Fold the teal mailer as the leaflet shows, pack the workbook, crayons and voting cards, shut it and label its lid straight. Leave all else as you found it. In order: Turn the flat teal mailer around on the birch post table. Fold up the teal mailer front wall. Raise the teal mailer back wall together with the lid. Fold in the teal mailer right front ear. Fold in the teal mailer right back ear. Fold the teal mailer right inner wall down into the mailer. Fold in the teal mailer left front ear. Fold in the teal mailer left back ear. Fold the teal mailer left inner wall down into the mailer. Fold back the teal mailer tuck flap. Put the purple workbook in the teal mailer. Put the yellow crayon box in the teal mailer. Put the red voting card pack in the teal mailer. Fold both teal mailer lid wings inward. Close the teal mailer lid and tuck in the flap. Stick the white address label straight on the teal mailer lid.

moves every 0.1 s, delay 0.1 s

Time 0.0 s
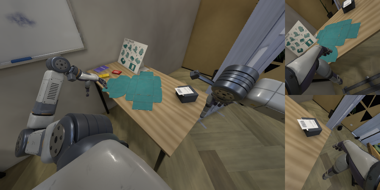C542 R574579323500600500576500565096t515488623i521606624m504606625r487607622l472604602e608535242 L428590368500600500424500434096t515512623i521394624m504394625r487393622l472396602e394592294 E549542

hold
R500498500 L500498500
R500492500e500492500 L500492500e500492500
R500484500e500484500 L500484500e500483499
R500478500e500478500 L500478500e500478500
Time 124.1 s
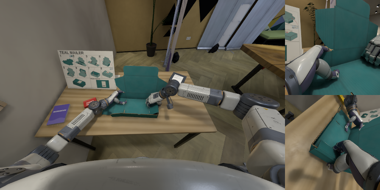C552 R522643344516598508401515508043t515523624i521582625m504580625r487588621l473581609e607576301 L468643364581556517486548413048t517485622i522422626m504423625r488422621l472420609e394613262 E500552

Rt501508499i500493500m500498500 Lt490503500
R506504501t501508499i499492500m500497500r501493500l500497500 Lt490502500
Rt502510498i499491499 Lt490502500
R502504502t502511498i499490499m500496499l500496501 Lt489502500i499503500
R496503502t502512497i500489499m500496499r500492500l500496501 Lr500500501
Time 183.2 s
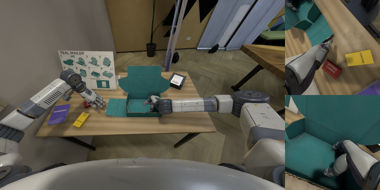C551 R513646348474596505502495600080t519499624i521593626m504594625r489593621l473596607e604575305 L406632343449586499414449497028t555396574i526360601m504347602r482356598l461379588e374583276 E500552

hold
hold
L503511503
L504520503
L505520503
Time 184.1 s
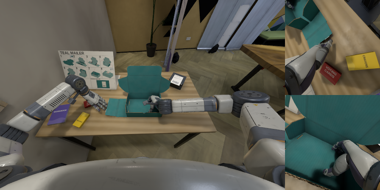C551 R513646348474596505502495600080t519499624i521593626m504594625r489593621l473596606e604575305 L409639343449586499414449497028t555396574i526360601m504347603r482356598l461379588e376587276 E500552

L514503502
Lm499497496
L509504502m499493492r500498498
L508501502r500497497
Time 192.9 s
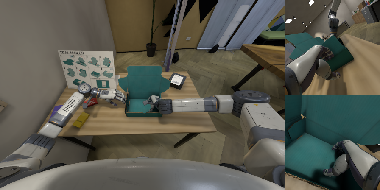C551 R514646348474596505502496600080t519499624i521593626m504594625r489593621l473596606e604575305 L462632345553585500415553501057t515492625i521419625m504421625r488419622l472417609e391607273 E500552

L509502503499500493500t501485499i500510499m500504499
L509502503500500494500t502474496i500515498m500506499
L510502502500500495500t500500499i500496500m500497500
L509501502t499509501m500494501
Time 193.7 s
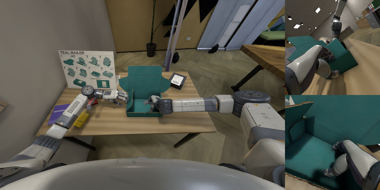C551 R514646348474596505502496600080t518499624i521593626m504594624r489594621l472596607e605575305 L468630345562579500421562501045t515487625i521429624m504424624r487419621l472417609e395610273 E500552

L514501502i500484502m499488503
L513503502499500504500i500488501r501500500
L511505502499500508500i500499500
L510507502500500511500i500505499m500498500
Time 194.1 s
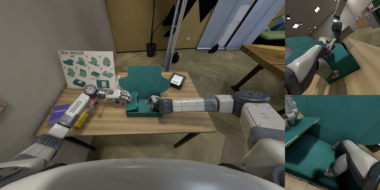C551 R514646348474596505502496600080t519499624i521593626m504594624r489594621l472596606e604575305 L472630345558582500418558501058t515486625i521413626m503414626r488419621l472417609e396610274 E500552

L509508503500500513500i500507499
L507510503499500511500m500502500
L504513503499500508500m501503500
L502514503500500506500m500505500
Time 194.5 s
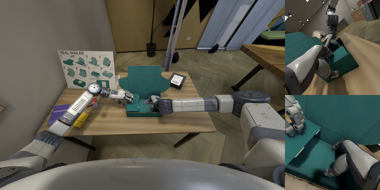C551 R514646348474596505502496600080t519499624i521593626m504594624r489594621l472596606e604575305 L474633345546589500411546501055t515487625i521419625m504415626r488419621l472417609e395608277 E500552

L502513503500500505500i500502501m500505499
L504512503499500507500
L505510503499500510500
L504507503500500508500i500502500
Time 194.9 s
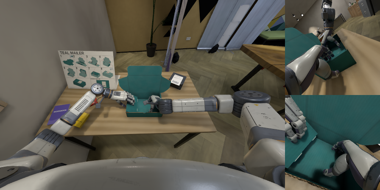C551 R514646348474596505502496600080t519499624i521593626m504594624r489594621l472596606e604575305 L475638345536593500407536501053t515487625i521419626m504419625r488419621l472417609e396607279 E500552

hold
hold
Lm501501500
Lt500497500r500503500l500503500
L500505504500500503500t500495500i500500499m500500501r500505500l500504500
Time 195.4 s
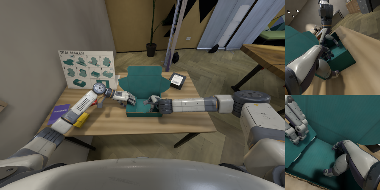C551 R514646348474596505502496600080t519499624i521593626m504594624r489594621l472596606e604575305 L476638345533594500406533501052t515487625i521419626m504419625r488419621l472417609e396607280 E500552

L501507505500500506500l500504500
L502508507499500507500t500496500r500505500l500504500
L501508508499499508500t500496500m500501500r500499500l500504500
L500508508500499509500t500496500i500500501l500504500
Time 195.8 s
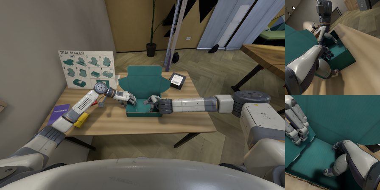C551 R514646348474596505502496600080t519499624i521593626m504594624r489594621l472596606e604575305 L476640346526597500403526501048t515481625i521419625m504419626r488423621l472423609e397606283 E500552

L501507507501500509500t500496500l500504500
L501506507502500509500t500496500l500505500
L500505506502499509500t500496500l500505500
L499504505502499509500t500496500i500500499l500505500
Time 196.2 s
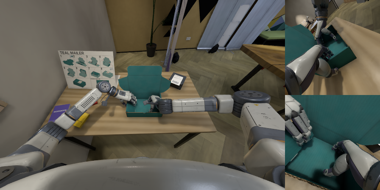C551 R514646348474596505502496600080t519499624i521593626m504594624r489594621l472596606e604575305 L476642347514599502401514501044t515477625i521418626m504418626r488421621l472427609e398604285 E500552

L500503505502500508500t500496500l501500500
L500503504502500507500t500496500
L499503503502500505500t500496500l500499500
L499503503501500503500t500496500i500500501
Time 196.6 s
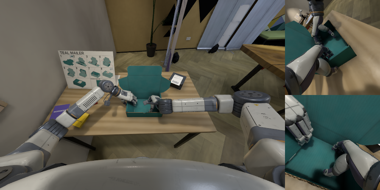C551 R514646348474596505502496600080t519499624i521593626m504594624r489594621l472596606e604575305 L475642348503600506400503501039t515472625i521418625m504418626r488421621l473429609e398603288 E500552

hold
Lt499497500
Lt499496500
Lt500499499l500493500
L502501503501500504500t501487495i500507499m500505498r500502500
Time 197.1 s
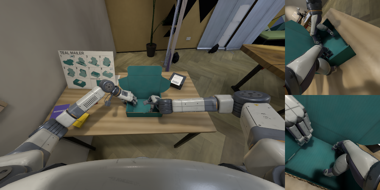C551 R514646348474596505502496600080t519499624i521593626m504594624r489594621l472596606e604575305 L475642348500600507400500501036t515468625i521417626m504418626r488421621l473429609e398603288 E500552

L504500503502500507500t503477490i499514498m500508498r500503500
L504500503501500506500t503472488i499516498m500510498r500504500l500499500
L503501502m500506499r500504500
L504501502t503473488i500510498m500505499r500504500
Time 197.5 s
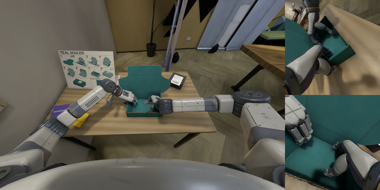C551 R514646348474596505502496600080t518498624i521593626m504594624r489594621l472596606e604575305 L474643349492599509400492501023t516463623i521425625m504425624r488424621l473422609e399602289 E500552

L504502502r500504500
Lr500504499
Lt502473488r500502500
Lr499500500
L504502502
hold
L504503502t502474488r500501500
L503504502
L502505502
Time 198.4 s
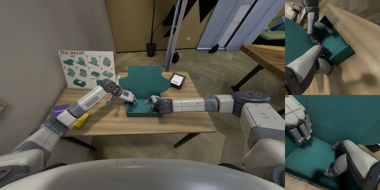C551 R514646348474596505502496600080t518499624i521593626m504594624r489594621l472596606e604575305 L474643349493599510400493501022t516463623i521425625m504426624r487427622l473422610e399602289 E500552

L502506502
L502507502
L501508502
hold
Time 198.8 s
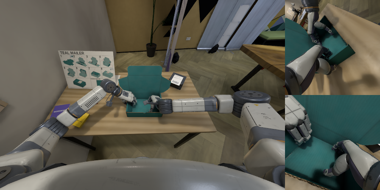C551 R514646348474596505502496600080t519499624i521593626m504594624r489594621l472596606e604575305 L474643349493599510400493501022t516462623i521425625m504425624r487427622l473422610e399602289 E500552

hold
L502507502503500500500t501479491i500509499
L502507502507499499500t500491497i500504500m500502500r500501500
L502506502512499497500t500501500i500499500m500499500r500499500l500499500
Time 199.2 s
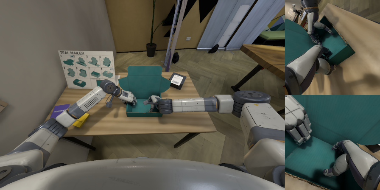C551 R514646348474596505502496600080t519499624i521593626m504595624r489594621l472596606e604575305 L474643349494599514400494501023t516463623i521425625m504425624r487427622l473422610e398602288 E500552

L502506502514500496500l500502500
L502505502516500496500l500505500
L502503502516499496500r500503500l500507500e487503480
L502502502516499496500r500503500
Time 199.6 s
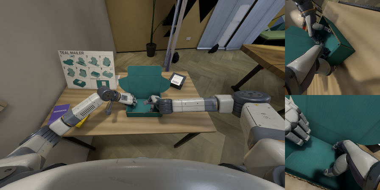C551 R514646348474596505502496600080t519499624i521593626m504594624r489594621l472596606e604575305 L474643349499594534400500499028t516466624i521423625m504424624r487426622l473426610e394604280 E500552

L502501502517499496500t500496499l500502500
L502501502517500496500t499495499i500502500
L502501502516500496500t499493498m500503500
L502501503516499496500t498492498m500505500
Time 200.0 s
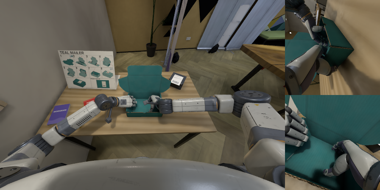C551 R514646348474596505502496600080t519499624i521593626m504594624r489594621l472596606e604575305 L475643349505581558400507499030t517468624i521422625m504425624r487429622l473429610e389606269 E500552

L503501503517499496500t498491498i500503500m500507500
L503502503517500496500t498490497
L503502503515500496500t498489497m500505500
L503504504510500497500t498487496m500505499
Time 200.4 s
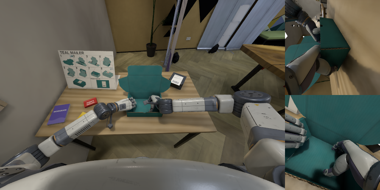C551 R514646348474596505502496600080t519499624i521593626m504594624r489594621l472596606e604575305 L475642350508566574401512500027t517469625i521424625m504429625r487429622l473429610e388608262 E500552

L504507504t497486496
L504511504t497484495i500499500
L505514503t497483495i499500500
L506516503t497482494i500503500m500504499
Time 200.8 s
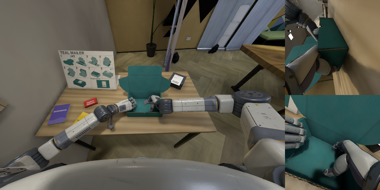C551 R514646348474596505502496600080t518499624i521593626m504595624r489594621l472596606e604575306 L476642350509563577401514500027t516470625i521425625m504431624r487429622l473429610e389609260 E500552

L506517504t498480493i500506499m500504498
L506517504502500501500t499479493i500506500
Lt500477492i500504500
Lt501476492i500503500m501502499
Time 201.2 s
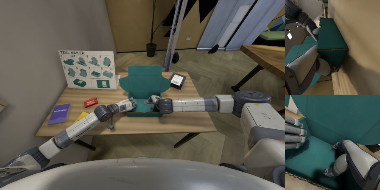C551 R514646348474596505502496600080t518499624i521593626m504595624r489594621l472596606e605575306 L476643350509564576401514500024t513470624i521430625m504433623r487429622l473429610e389609261 E500552

Lt502475491
Lt502474491m501501500
Lt502485495i500501500m500498501r500505500l499503500
L505514504t503482494i500507499m500500501
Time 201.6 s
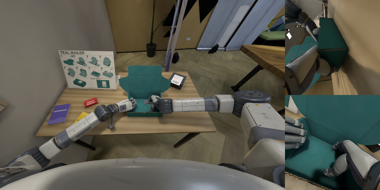C551 R514646348474596505502496600080t518499624i521593626m504595624r489594621l472596606e605575306 L476643350509565576401514499024t513470624i521430625m505433623r487429622l473429610e389609261 E500552

Lt504473490i500512497m500504500
L503513505503500502500t505468487i500514496m500506499
L501513504503500504500m500504499
L500513504502501506500t505470488
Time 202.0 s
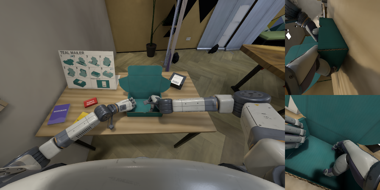C551 R514646348474596505502496600080t519499624i521593626m504595624r489594621l472596606e604575306 L476643350508565576401513499021t514470624i521433624m505435624r487434622l472432610e389609261 E500552

L500514504501501508500
L499513504500500507500
L498513504500500506500
L497512505499500505500
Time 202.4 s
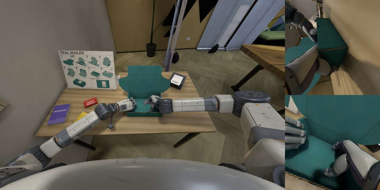C551 R514646348474596505502496600080t519499624i521593626m504595624r489594621l472596606e604575306 L475643350503566575400504501020t515467624i520430625m504433624r487434622l472432610e389610262 E500552

L497510504499500505500
L497509504
hold
L497509504
hold
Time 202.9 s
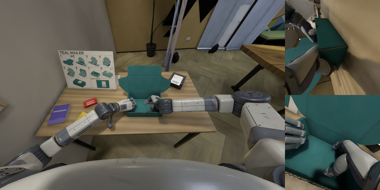C551 R514646348474596505502496600080t519499624i521593626m504595624r489594621l472596606e604575306 L474643350502566575400501501020t516466623i520429625m504433624r487434622l472432610e389609262 E500552

hold
L498506504
L499503504498499502500
L499503505492499503500
L499503504486498504500t501475489i500516496
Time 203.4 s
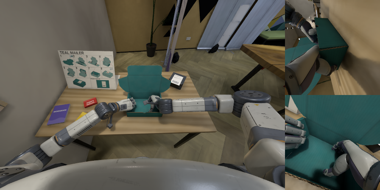C551 R514646348474596505502496600080t519499624i521593626m504595624r489594621l472596606e604575305 L474642350501568574400500501019t516465623i521430625m504433624r487434622l472432610e389609263 E500552

L500503504484498505500e509499520
L500504504483498505500
L500505503482498505500
L500505502481498505500
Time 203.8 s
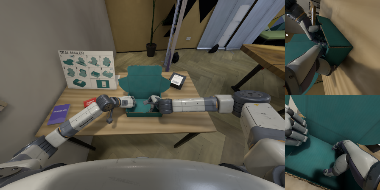C551 R514646348474596505502496600080t519499624i521593626m504595624r489594621l472596606e604575305 L474642350496582557400495499020t516465623i520430625m504432624r487434622l472432610e392608270 E500552

L500506502481499506500
L500507502482499506500m500507498
L499507501482499505500
L499508500481499505500
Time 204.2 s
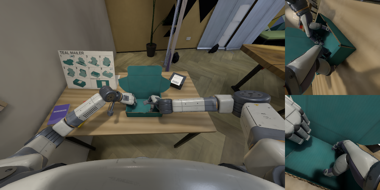C551 R514646348474596505502496600080t519499624i521593626m504595624r489594621l472596606e604575305 L474642350490593536401490499020t516465623i520430625m504431624r487434622l472432610e396606280 E500552

L499509500481499506500t501475489m501508498r501504499
L499509500482499506500
L498509499487499501500
L497508498493500496500
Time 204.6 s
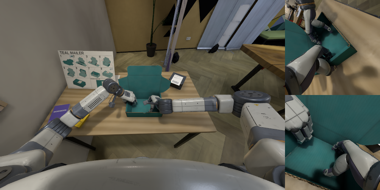C551 R513646348474596505502496600080t519499624i521593626m504594624r489594621l472596606e604575305 L474642350487598514401487500021t515466624i520431625m503431624r488434621l472432610e402604289 E500552

L496508497496501493500
L496507498497501492500
L496506498497500492500
L496506498498500492500
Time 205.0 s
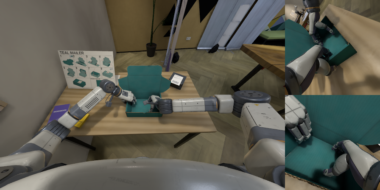C551 R514646348474596505502496600080t519499624i521593626m504594624r489594621l472596606e604575305 L474643350498599512400498501019t514465623i520431625m504431624r488433622l472432610e400605287 E500552

L497505499498500494500
L498505499498500495500i500515496m501510497r500505499l500502500
hold
L500504499
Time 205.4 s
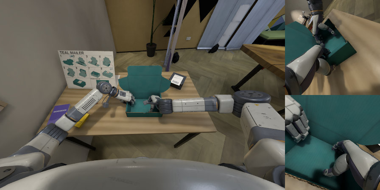C551 R514646348474596505502496600080t519498624i521593626m504594624r489594621l472596606e604575305 L473643349507599512400507500013t513461622i520433624m504433624r487433622l472433610e398606283 E500552

Lt505479491r501506498
hold
hold
Li500512496m500508497r500504499l500501500
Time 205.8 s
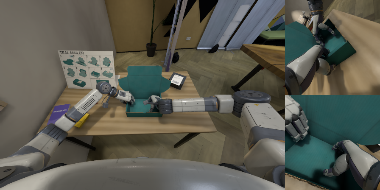C551 R514646348474596505502496600080t518498624i521593626m504594624r489594621l472596606e604575305 L473643349507599512400507500010t513460621i520435624m504435624r488435621l472433610e398606283 E500552

hold
hold
Lt506480492i500511497l500501500
Lr500504499
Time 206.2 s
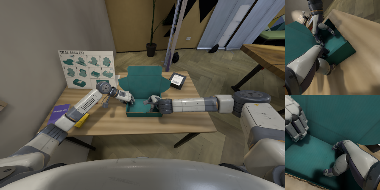C551 R514646348474596505502496600080t518498624i521593626m504594624r489594621l472596606e604575305 L473643349506599512400506500006t513459621i521438624m504437623r487437621l472434610e398606283 E500552

Lm500506498l500502500
Lt506481492i500510497m500507498
Lt506480492
Li499510497l500501500
L505503499499500498500t507479491
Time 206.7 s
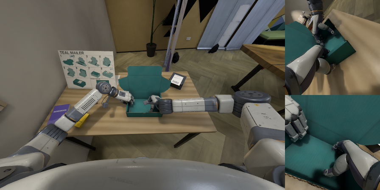C551 R514646348474596505502496600080t518498624i521593626m504594624r489594621l472596606e604575305 L473643349506599511400506500004t513458622i521439624m504439623r487438621l472436610e398606283 E500552

L505503498499500497500m501507497
L505502498499500496500
L504501499499500496500
L504501499499500496500
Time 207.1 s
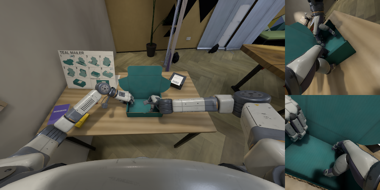C551 R514646348474596505502496600080t518498624i521593626m504594624r489594621l472596606e604575305 L473643349511599512401511500004t513458622i520440624m505439623r487438621l472437610e398607281 E500552

L504501500499500496500t508478490
Ll500502499
L504500500499501497500
hold
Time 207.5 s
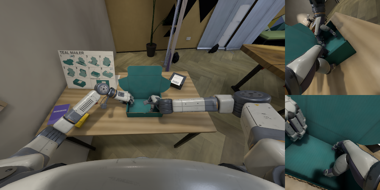C551 R514646348474596505502496600080t518498624i521593626m504594624r489593621l472596606e604575305 L473643349513598511401514499004t514459622i520440624m505439623r487438621l472437609e398607281 E500552

hold
L504501500504499500500
L505501499509499500500t508480491i500508497m500505498r501502500
L505502499513499501500t508482492
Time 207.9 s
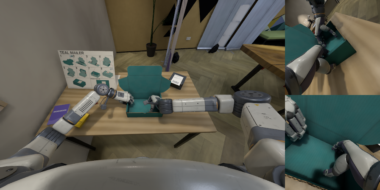C551 R514646348474596505502496600081t518498624i521593626m504594624r489593621l472596606e604575305 L473643349514598515401514500004t514459622i520440624m505439623r487438621l472437609e397607280 E500552

L504503499515498501500i500507498
L505503499516498501500t507483493i500506498r500503499
L505504500517498501500t507484493m500504498
L504504500517498502500i500505498
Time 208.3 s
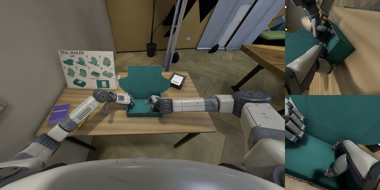C551 R514646348474596505502496600080t518498624i521593626m504594624r489593621l472596606e604575305 L473643349511592537401512500005t515459623i521440624m505439624r488438621l472437609e394609273 E500552

L504505500517498502500
L505505501517498501500t505484493l501501500
L504505501517498501500i500504499
L504506501517498502500i500503499r500502500
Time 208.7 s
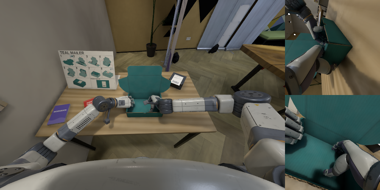C551 R514646348474596505502496600080t518498624i521593626m504594624r489594621l472596606e604575305 L473643350507580559400509500005t517460623i521441623m505440623r487439621l473437609e392611265 E500552

L504506502516498502500t503484494
L505508502510499501500
L504512502t501484494r500503499
L504516502t499483493m499502499
